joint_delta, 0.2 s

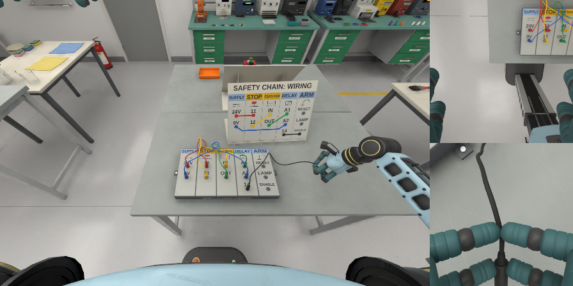R joints -6 60 1 97 74 -74 41, 436 -410 947, 21 26 -94, 80 -61 1, 0, tips 19 -8 109, 19 7 108, -19 11 108, -19 -12 108. L joints 153 24 -138 53 -39 115 -74, 468 270 1469, 0 0 -100, 0 -100 0, 112, tips 19 66 131, 19 -66 131, -19 -66 131, -19 66 131. Torso joints 833. Base. Head 0 53. Camera 128 -2 1525, 60 0 -80, 0 -100 0

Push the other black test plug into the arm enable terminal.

R351420645644496611647500t500506496i500491494m500492495r500509494 L500500500501500499500500 B500500500
